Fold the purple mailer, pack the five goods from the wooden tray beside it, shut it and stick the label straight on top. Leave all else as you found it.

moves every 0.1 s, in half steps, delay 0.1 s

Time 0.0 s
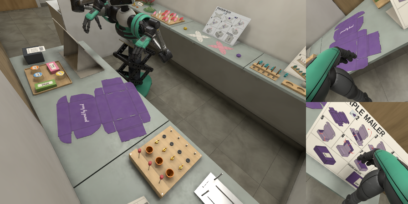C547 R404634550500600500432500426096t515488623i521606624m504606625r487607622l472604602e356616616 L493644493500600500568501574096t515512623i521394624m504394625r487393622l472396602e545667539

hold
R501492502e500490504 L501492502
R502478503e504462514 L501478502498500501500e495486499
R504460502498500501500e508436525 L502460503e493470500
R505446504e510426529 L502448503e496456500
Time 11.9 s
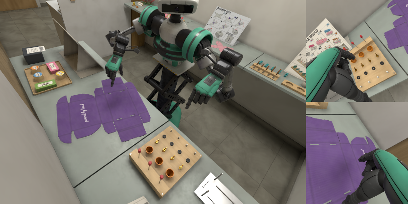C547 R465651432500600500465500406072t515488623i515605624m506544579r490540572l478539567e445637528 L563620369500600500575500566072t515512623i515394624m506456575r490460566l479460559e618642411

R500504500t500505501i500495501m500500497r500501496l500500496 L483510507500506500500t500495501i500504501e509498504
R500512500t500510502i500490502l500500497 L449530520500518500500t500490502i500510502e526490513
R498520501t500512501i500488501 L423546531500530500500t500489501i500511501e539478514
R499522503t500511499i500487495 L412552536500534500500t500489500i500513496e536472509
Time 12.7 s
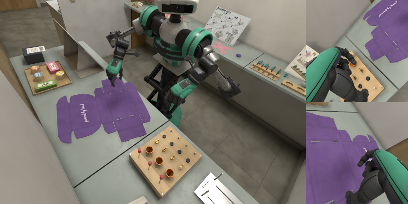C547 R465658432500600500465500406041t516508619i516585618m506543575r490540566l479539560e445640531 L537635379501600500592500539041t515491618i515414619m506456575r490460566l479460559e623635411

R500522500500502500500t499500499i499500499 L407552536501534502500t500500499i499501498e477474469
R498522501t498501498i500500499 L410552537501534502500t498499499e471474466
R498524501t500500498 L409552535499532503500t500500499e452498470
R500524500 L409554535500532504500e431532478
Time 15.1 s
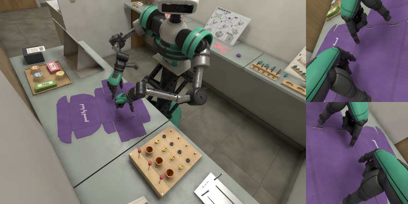C547 R464678431500600500464500407065t515493624i515601625m506543575r490540566l479539560e449646535 L478678401500600500593500464063t515507625i515400626m506456575r490460566l479460559e579649405

R499524498 L500522500i500499500
R499524498 L500522500
R500524500 L500524500
R500520500 L500522500
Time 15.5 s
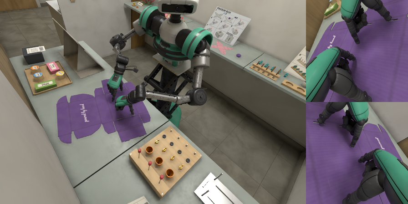C547 R464683431500600500464500407065t515492624i515601625m506543575r490540566l479539560e450648536 L478683401500600500593500464066t515508624i515398625m506456575r490460566l479460559e579651406

R500512500 L500514500i500501500
R500508500t500501500 Lt500499500
Lt500498500
Li501501501
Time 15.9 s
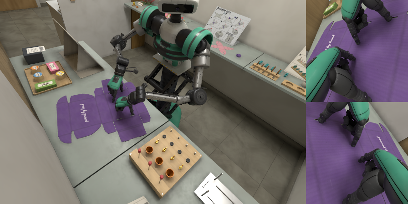C547 R464685431500600500464500407066t515491624i515602625m506543575r490540566l479539560e451649536 L478685401499600500593500464067t515509624i515398625m506456575r490460566l479460559e579651406

R498508501501498502500 Lt500497501
R499508505t501502501 L503510505502496499500
R495508512500494500500 L504508514502494499500
R491508528500486500500 L507506535500488500500t502496501
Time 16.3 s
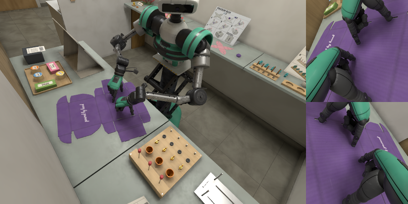C547 R464685431499600500465500406066t516492624i515602625m506543575r490540566l479539560e450649536 L478685401499600500594501465067t514509624i515398625m506456575r490460566l479460559e580651406

R488508547500480500500i500498501 L508506558500480500500i502502501
R484506556500476500500t497501500 L511506570502476499500i501502501
R484506556500474500500 L510506573502474499500t505496502i501502501
R483508554500474500500e485472565 L511506570502474499500t506496502
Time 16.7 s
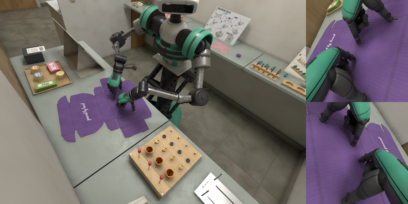C547 R462685439500600500477500403065t517492625i515602625m506543575r490540566l479539560e448646545 L479685410499600500597501477066t512508624i515398625m506456575r490460566l479460559e584654408

R484508551500476500500t497500500 L511506566502476499500
R488508542500482500500i501499500 L507506552502482499500t505497501
R491508528500488500500 L504506535500488500500t505498501
R495508515 L502506520
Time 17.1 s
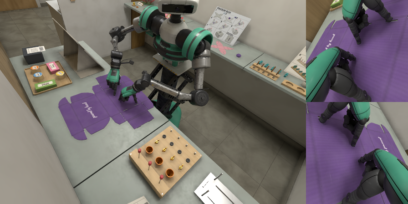C547 R460685448500600500492500400064t515493625i515600625m506543575r490540566l479539560e445641556 L481685423500600500600500493064t515507625i516398625m506456575r490460566l479460559e586658412

Ri500501500
hold
Ri500502499 Li500502501
Rt498500500 L499506503502498499500t503499500
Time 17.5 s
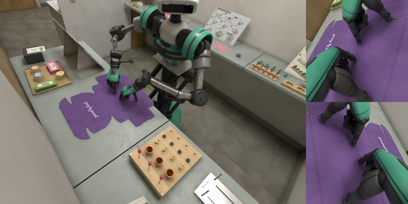C547 R459685450500600500495500400064t515493625i515600625m506543575r490540566l479539560e445640558 L481685425500600499600500495065t515507625i516399625m506456575r490460566l479460559e586658413

R493508509500496500500 L498506508502496499500
R488508512500492500500t498499499i500502499 L497506515500494500500i499501500
R484508516500492500500 L496506521500492500500
R483508515500492500500 L495506519500492500500
